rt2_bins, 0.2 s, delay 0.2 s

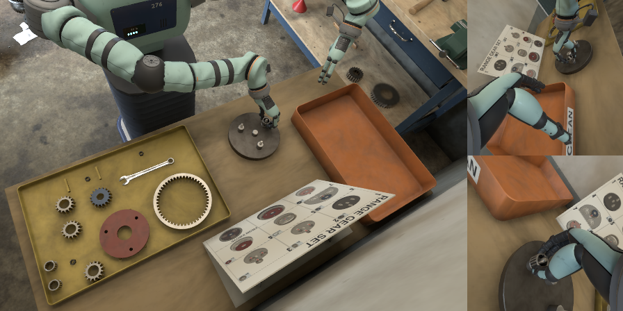R 471 248 55, 1 -1 -100, 97 26 1, 19, tips 13 23 104, 20 54 105, 5 55 105. L 437 461 177, 0 0 -100, -64 77 0, 81, tips 13 10 103, 18 -89 104, 3 -90 105. Base. Camera 833 -184 890, -32 29 -90, 47 88 12

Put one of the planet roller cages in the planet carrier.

0 128 128 125 128 128 128 243 128 128 128 128 128 128 128 128 128 128 128 128 128 128 128 0 128 128 128 128 128 128 128 128 128 128 128 128
